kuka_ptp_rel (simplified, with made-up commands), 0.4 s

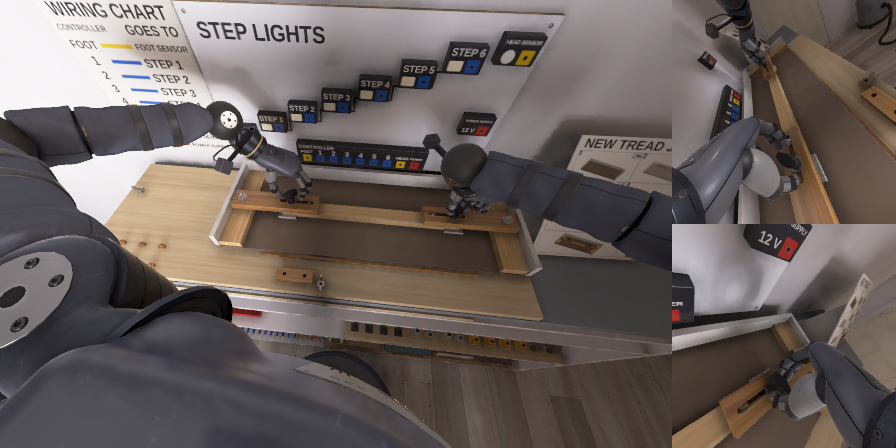R joints 85 18 -100 90 51 -93 114, 587 -77 979, 0 0 -100, 78 -63 0, 24, tips 16 27 124, 24 66 126, 6 66 126, -10 42 57, -22 42 51. L joints 89 80 -106 107 115 -48 -54, 445 328 979, -1 0 -100, -41 91 0, 45, tips 15 -18 125, 23 -76 126, 7 -79 125, -10 -41 59, -22 -40 54. Torso joints 770. Base. Head 26 56. Camera 114 32 1470, 50 25 -83, 44 -90 0

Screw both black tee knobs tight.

R: PTP_REL {A1 2.47, A2 8.43, A3 -3.40, A4 7.65, A5 -3.18, A6 19.58, A7 -22.73}
R: GRIP(47.7)
R: SET_thumb({thumb_x -0.6, thumb_y -4.5, thumb_z 0.0})
R: SET_index({index_x 0.0, index_y 5.3, index_z -0.1})
R: SET_middle({middle_x 0.0, middle_y 5.9, middle_z 0.1})
R: SET_ring({ring_x 0.1, ring_y -1.8, ring_z 5.8})
R: SET_little({little_x 0.0, little_y -1.3, little_z 3.4})
L: PTP_REL {A1 0.41, A2 4.58, A3 -1.90, A4 11.55, A5 -35.00, A6 8.41, A7 53.57}
L: GRIP(47.5)
L: SET_middle({middle_x 0.0, middle_y 4.8, middle_z 1.1})
L: SET_ring({ring_x 0.1, ring_y 0.0, ring_z 3.2})
L: SET_little({little_x 0.1, little_y 0.0, little_z 2.4})
